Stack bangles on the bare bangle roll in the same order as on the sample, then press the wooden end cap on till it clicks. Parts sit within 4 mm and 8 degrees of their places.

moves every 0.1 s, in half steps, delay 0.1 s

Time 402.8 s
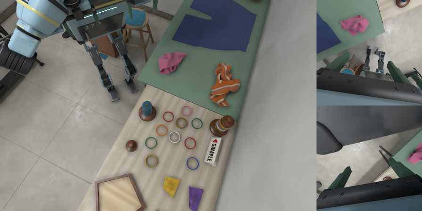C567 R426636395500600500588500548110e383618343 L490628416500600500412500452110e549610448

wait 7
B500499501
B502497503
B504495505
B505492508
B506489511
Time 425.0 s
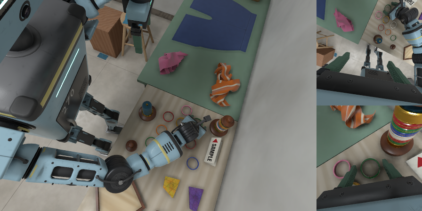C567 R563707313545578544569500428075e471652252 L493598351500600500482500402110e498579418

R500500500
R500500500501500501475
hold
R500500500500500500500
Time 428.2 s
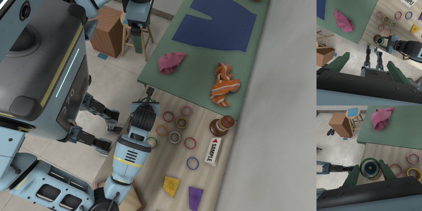C567 R495674328501578563600500498057e462651225 L493598351500600500482500402110e497579418

hold
hold
R501516499
R503530500
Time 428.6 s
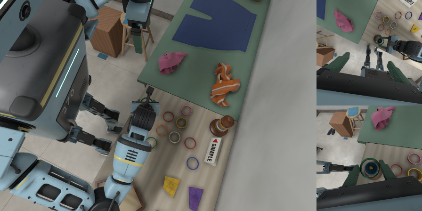C567 R495675328501578563600500498057e462651226 L493598351500600500482500402110e497579418

R501532501
R501528501
R501536501
R500546500
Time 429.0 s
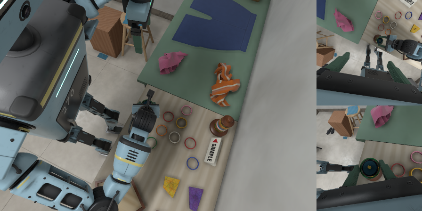C567 R495683328501578563600500498057e460654226 L493598351500600500482500402110e497579418

R500554500
R500558500
R500556500
R499550501500500500517
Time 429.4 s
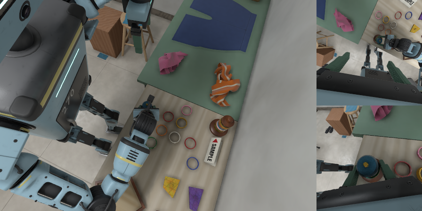C567 R495695328501578563600500498057e456659227 L493598351500600500482500402110e497579418

R500528500
R500508500
hold
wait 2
R500488470
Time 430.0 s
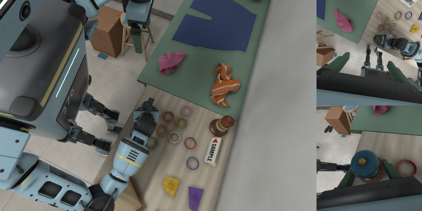C567 R495699328501578563600500498074e455660227 L493598351500600500482500402110e497579418

R503476440
R524472435494492500500
R547478448486482501500
R570486483480476498500
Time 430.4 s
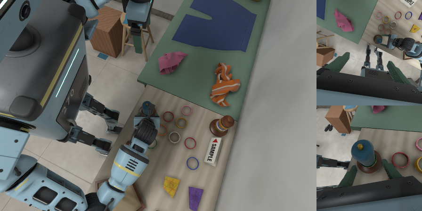C567 R500693315497581559600500504074e457654221 L493598350500600500482500402110e497579418

R580502516477474498500
R582522532479476497500
R575534531483482495500
R555534520490488496500
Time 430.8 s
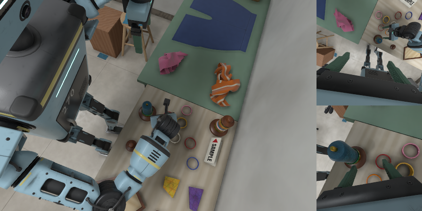C567 R516696319490588547598500520074e471647238 L494599351500600500482500402110e497579418

R533530511494494497500
R514522505
R506512503
hold
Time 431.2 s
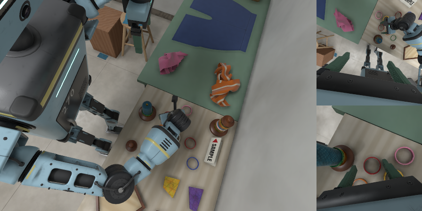C567 R522701322489590543597500524074e473647244 L493598351500600500482500402110e497579418

R501502501
hold
hold
R503512503
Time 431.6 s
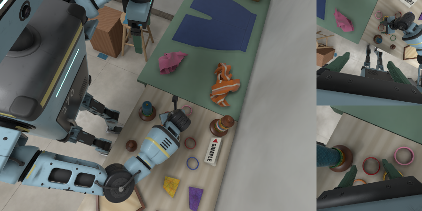C567 R522702322489590543597500524074e473647245 L493598351500600500482500402110e497579418

R506526503
R503530503
R501524501
R501514501
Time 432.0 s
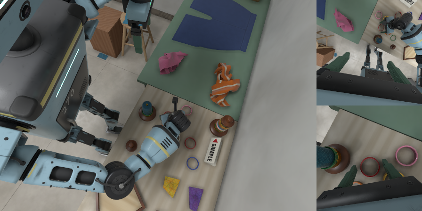C567 R523708322489590543597500524074e472649247 L493598351500600500482500402110e498579418

hold
hold
R500500500500500500476
hold
hold
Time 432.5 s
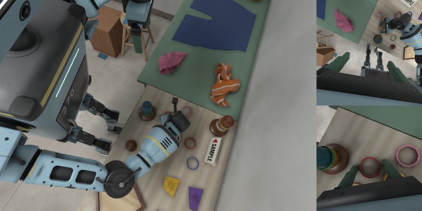C567 R523708322489590543597500524058e472649247 L493598351500600500482500402110e497579418

hold
hold
hold
R500468500500500500490
R499436499499502501500
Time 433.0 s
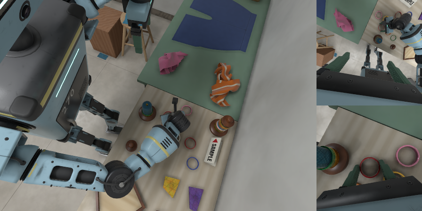C567 R523705322489590543597500524058e473648246 L494599351500600500482500402110e498579418

R494412500499510501500
R483408504500520500500
R476414505500528500500
R472432504501532501500
